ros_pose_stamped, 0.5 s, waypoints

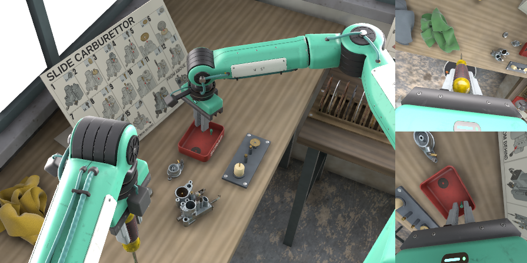R 681 -276 41, 0 0 -100, 99 -15 0, 14. L 483 180 333, -5 -1 -100, 24 -97 0, 31. Base. Camera 139 433 1053, 40 -51 -76, -79 -61 -1
right_pose: {position: {x: 0.6812, y: -0.2761, z: 0.0414}, orientation: {x: -0.760, y: -0.650, z: 0.000, w: 0.000}}
right_gripper: {position: 0.0138}
left_pose: {position: {x: 0.4831, y: 0.1801, z: 0.3328}, orientation: {x: 0.993, y: 0.119, z: -0.026, w: 0.002}}
left_gripper: {position: 0.0307}
base: {forward: 0.0000, left: 0.0000, turn_left: 0.000}

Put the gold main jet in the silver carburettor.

right_pose: {position: {x: 0.6725, y: -0.2754, z: 0.1035}, orientation: {x: -0.760, y: -0.650, z: 0.000, w: -0.001}}
left_pose: {position: {x: 0.4831, y: 0.1800, z: 0.3333}, orientation: {x: 0.993, y: 0.119, z: -0.026, w: 0.002}}
left_gripper: {position: 0.0000}
base: {forward: -0.0001, left: 0.0002, turn_left: 0.000}
